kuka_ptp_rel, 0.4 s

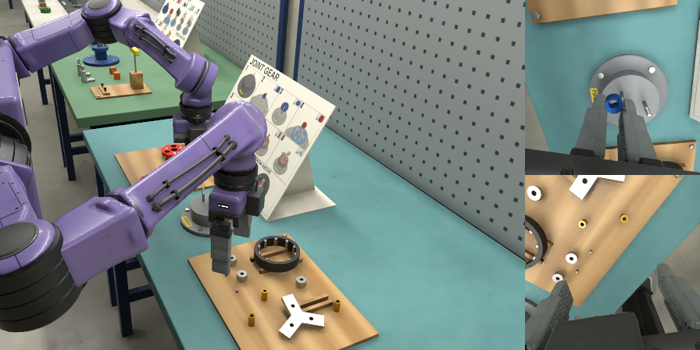R joints 152 87 39 119 55 123 -149, 402 -387 991, 0 0 -100, -67 -74 0, 94. L joints 113 4 74 85 -37 -95 -2, 450 -74 971, -1 0 -100, 96 -28 -1, 17. Torso joints 710. Base. Camera 134 -986 1490, 41 77 -48, 90 -44 6

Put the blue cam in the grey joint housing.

R: PTP_REL {A1 -0.02, A2 -0.08, A3 0.01, A4 0.09, A5 0.07, A6 -0.06, A7 0.17}
L: PTP_REL {A1 -3.76, A2 -4.09, A3 0.58, A4 -6.07, A5 -2.27, A6 -1.00, A7 -5.92}
L: GRIP(11.0)
